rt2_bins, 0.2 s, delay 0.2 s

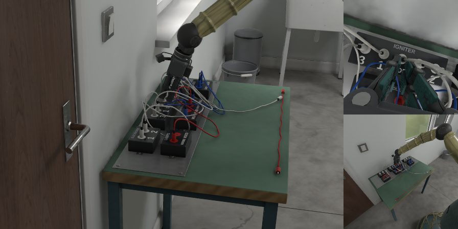R 954 -221 87, 32 -4 -95, -14 -99 -1, 12. Camera 845 1581 802, 5 -91 -40, -100 -6 2

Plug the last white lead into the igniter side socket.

0 128 128 120 128 128 128 255
